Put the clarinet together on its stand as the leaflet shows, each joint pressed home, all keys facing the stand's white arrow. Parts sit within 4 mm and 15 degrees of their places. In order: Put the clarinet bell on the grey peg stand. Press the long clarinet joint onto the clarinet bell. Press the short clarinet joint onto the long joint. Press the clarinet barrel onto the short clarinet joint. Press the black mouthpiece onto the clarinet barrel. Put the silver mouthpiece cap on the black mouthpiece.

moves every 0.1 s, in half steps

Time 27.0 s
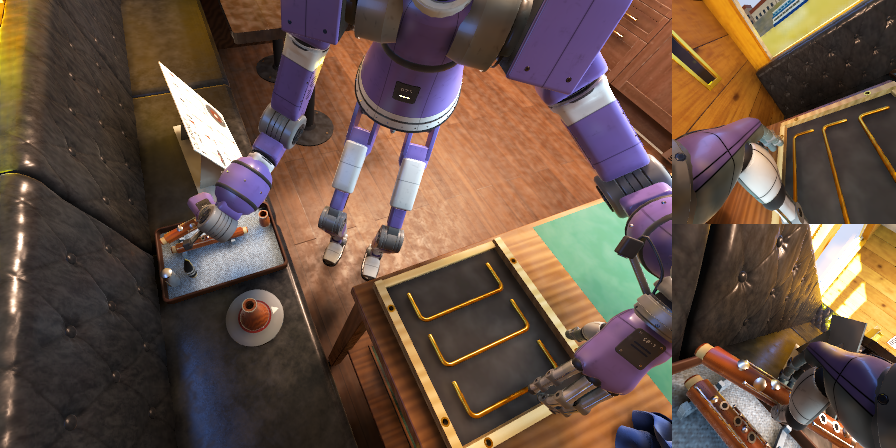C559 R421703374487596523440474576024t515527624i525565626m506566625r490542557e479637404 L595618267501600500572499570096t515512623i521394624m504394625r487393622e647600340

R503464465520470509500t505535485r500501499
R501468464522470511500
R502468462522470511500
R504470459522470511500
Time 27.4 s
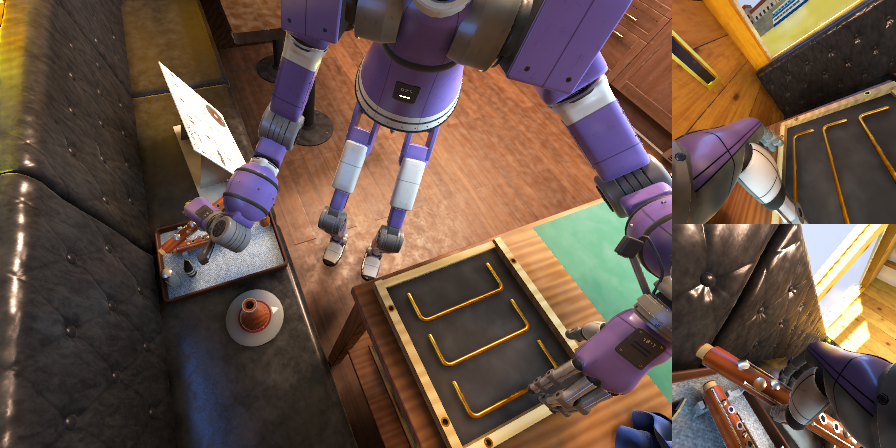C559 R421695366474590534428458556024t515527624i525565626m506566625r490543556e478637402 L595618267501600500572499570096t515512623i521394624m504394625r487393622e647600340

R506470460522470511500
R508470461519470511500
R508472461519470511500
R509472463521470512500
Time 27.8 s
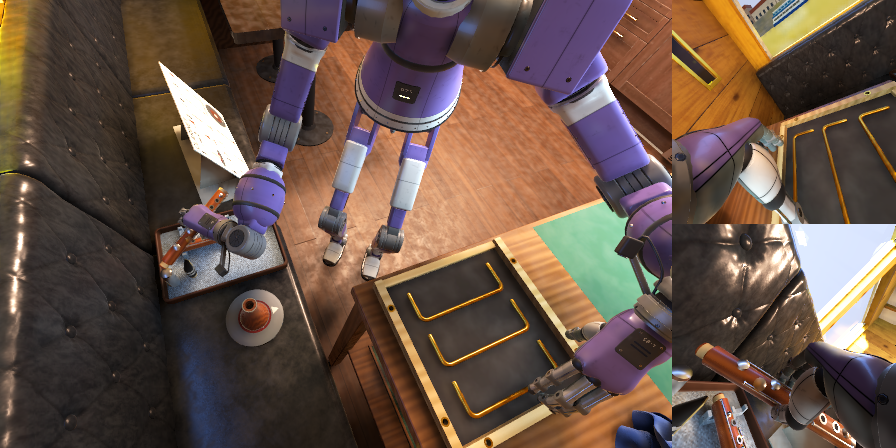C559 R422689358458582539422445532024t515527624i525565626m506566625r490543556e478636400 L595618267501600500572499570096t515512623i521394624m504394625r487393622e647600340

R510472461521470512500e505502496
R513472465519472511500e510504500
R515470464521470512500e510504502
R516470467520470514500e515504506
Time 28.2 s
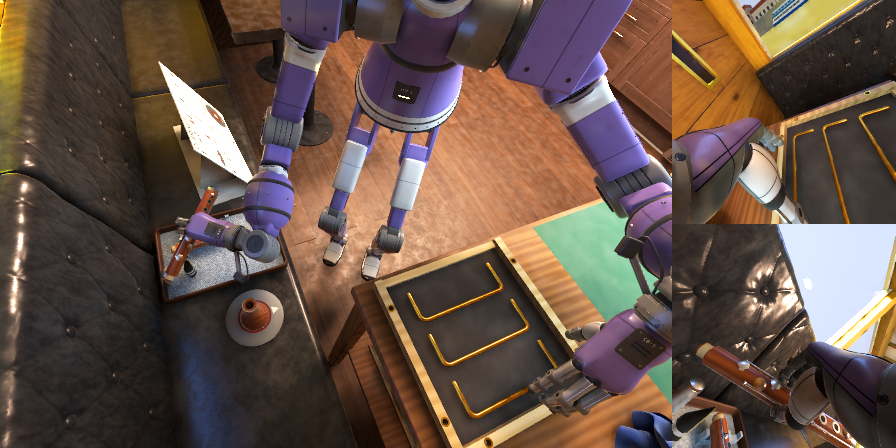C559 R424682350442571540424435505024t515527624i525565626m506566625r490543556e479637400 L595618267501600500572499570096t515512623i521394624m504394625r487393622e647600340

R519470469520470514500
R521470471521472515500
R521470471521472515500
R524470470521472515500
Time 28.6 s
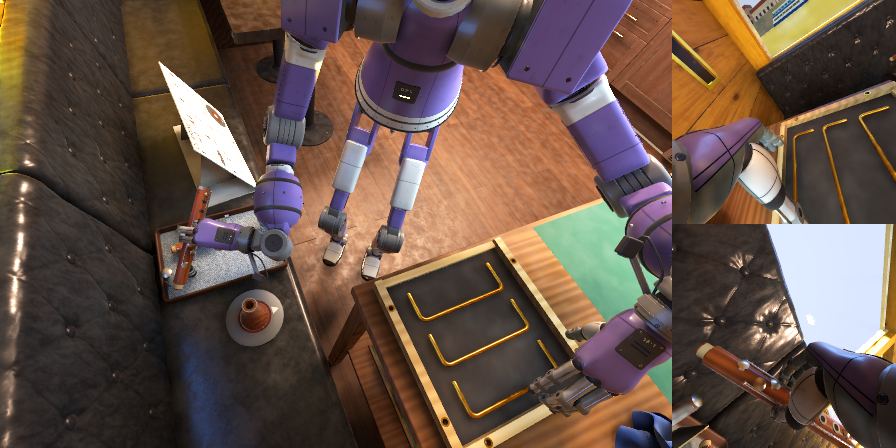C559 R428676344427558536433429479024t515527624i525565626m506566625r490543556e480637402 L595618267501600500572499570096t515512623i521394624m504394625r487393622e647600340

R526472474520472514500t505535485i496481493m499484494
R526472474521472515500
R527472475521472515500
R530472475521474515500
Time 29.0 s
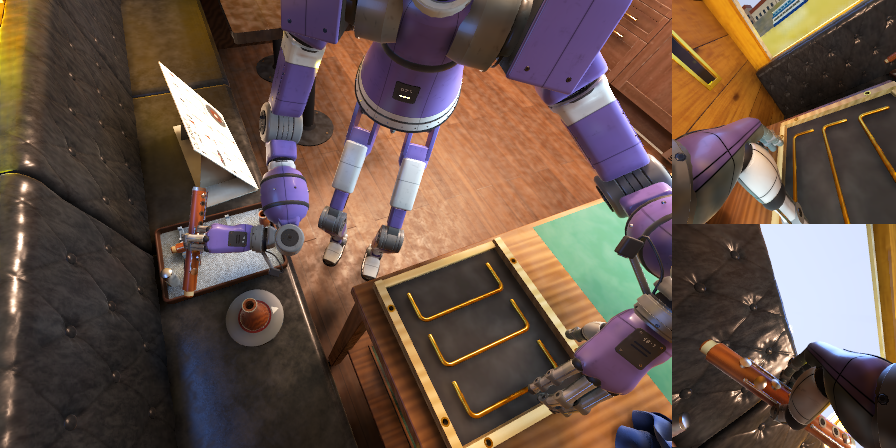C559 R433669338415544528448428455024t516527624i523566626m506565625r490543556e477636405 L595618267501600500572499570096t515512623i521394624m504394625r487393622e647600340

R532476476521474515500
R533478477523474516500
R533480477522474518500
R536482477523474516500
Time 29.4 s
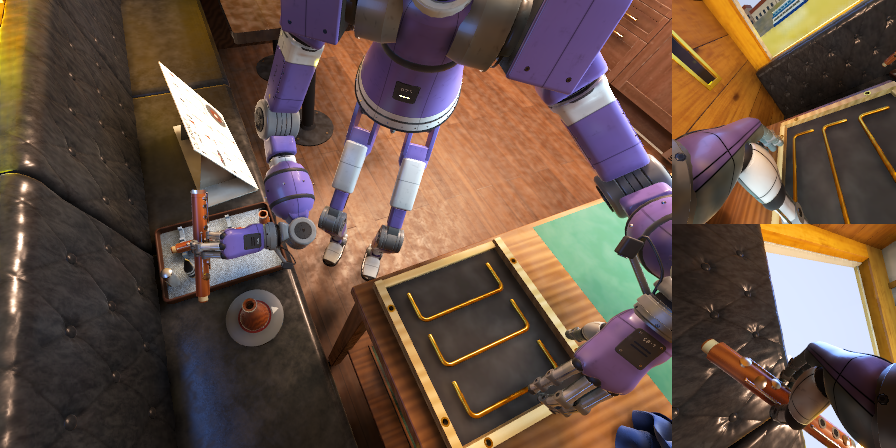C559 R440664332406530516467432435024t517527624i523566626m506565625r490543556e475636407 L595618267501600500572499570096t515512623i521394624m504394625r487393622e647600340

R535484478521474515500
R537486479521474515500
R538490478523474516500
R539492476525474517500
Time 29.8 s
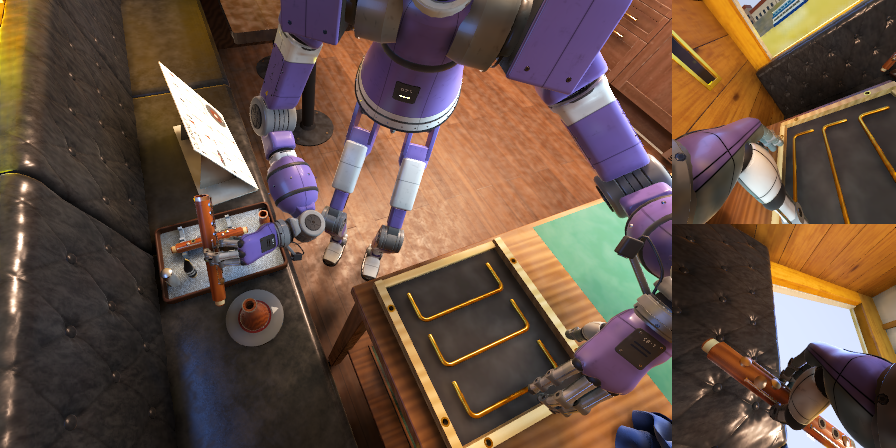C559 R448661327401517502489441420024t517527624i523566626m506565625r490543556e472635410 L595618267501600500572499570096t515512623i521394624m504394625r487393622e647600340

R539494476523476516500
R539496479523476516500t502535485m500486494
R539500479523476516500
R538504480524476515500
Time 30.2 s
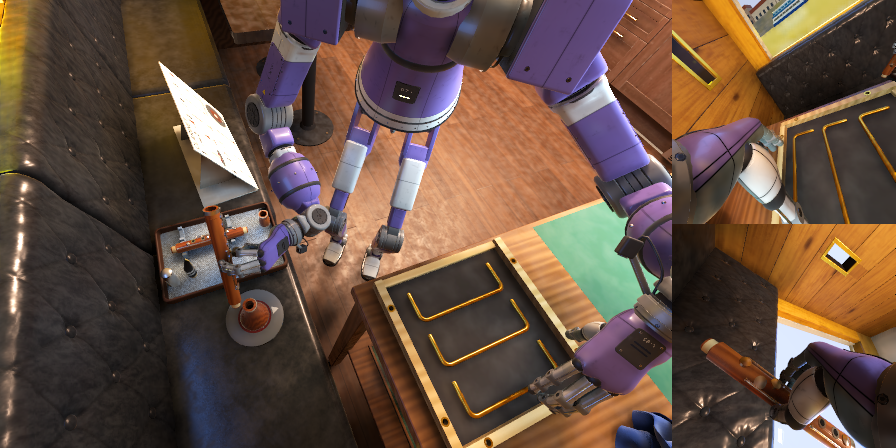C559 R456660321401506486511456411024t517527624i523566626m507565625r490543556e470634411 L595618267501600500572499570096t515512623i521394624m504394625r487393622e647600340

R532512483522480513500e485494497
R524518487517484510500
R516518492511488508500
R508512496507494505500
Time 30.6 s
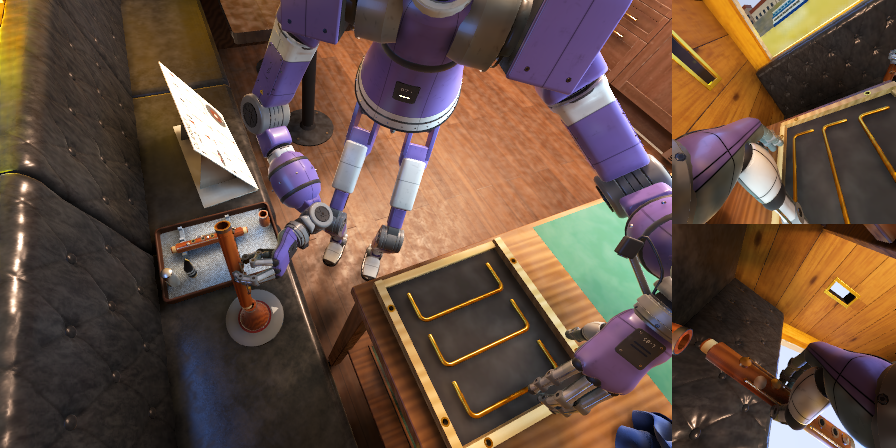C559 R462663318403500474525470408024t517527624i523566626m507565625r490543556e468633410 L595619267501600500572499570096t515512623i521394624m504394625r487393622e647600340

R502506497
R501502498
hold
hold
